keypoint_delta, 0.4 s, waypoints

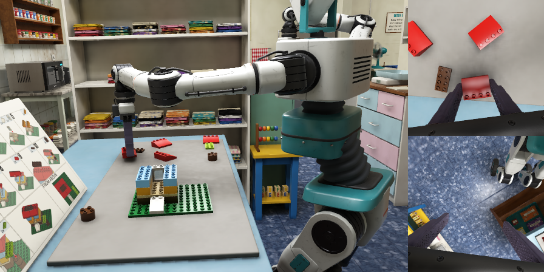R 368 141 1573, 0 100 0, -62 0 -78, 128. L -265 337 1159, 0 100 0, 26 0 -97, 63. Base. Camera 1222, -1 25 97, 100 3 0

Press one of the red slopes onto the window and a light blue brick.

R500500500 L523453432517501518483501482 B500500500
